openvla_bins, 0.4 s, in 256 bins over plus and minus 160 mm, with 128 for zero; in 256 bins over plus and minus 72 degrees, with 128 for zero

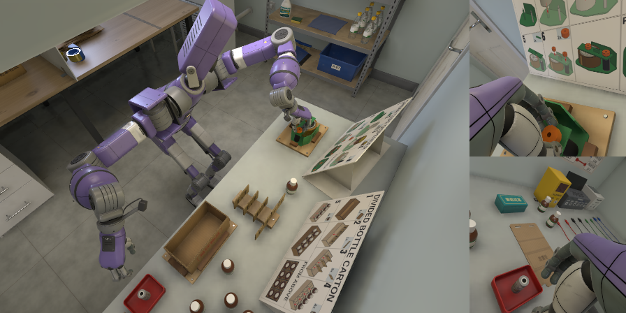R -305 303 730, 3 59 81, -3 81 -59, 40, tips 15 20 125, 23 74 125, 6 74 125, -10 40 66. L 288 -122 1121, 3 59 81, -97 20 -10, 19, tips 17 -30 124, 24 -64 125, 6 -63 125, -10 -40 59. Base. Camera 935, -3 -59 -81

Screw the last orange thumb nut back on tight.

128 128 128 128 128 128 105 128 128 128 128 128 128 128 128 128 128 128 128 127 128 128 131 177 194 9 128 128 128 128 128 128 128 128 128 128 127 127 128 128 128
